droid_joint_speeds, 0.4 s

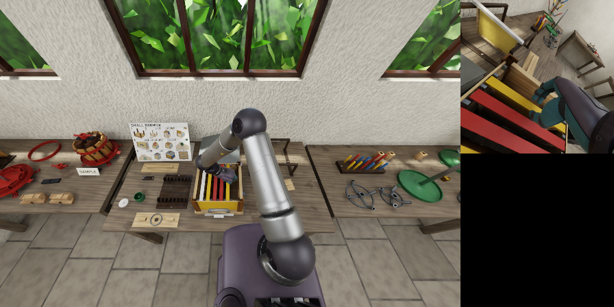R joints -18 63 25 94 122 -70 -13, 447 166 959, 0 0 -100, 2 -100 0, 22, tips 15 28 124, 23 65 125, 6 65 126, -10 43 56, -22 42 51. Torso joints 881. Base. Head 0 52. Camera 18 156 1759, 61 0 -79, 0 -100 0

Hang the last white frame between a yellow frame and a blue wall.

[0.26, -0.22, 0.02, -0.04, 0.01, -0.09, -0.36, 0.76, 0.000, 0.000, 0.000, 0.000, 0.000, 0.000, 0.000, 0.000, 0.000, 0.000, -0.005, 0.016, 0.001, -0.008, 0.016, 0.000, 0.000, 0.000, 0.000, 0.00, 0.00]
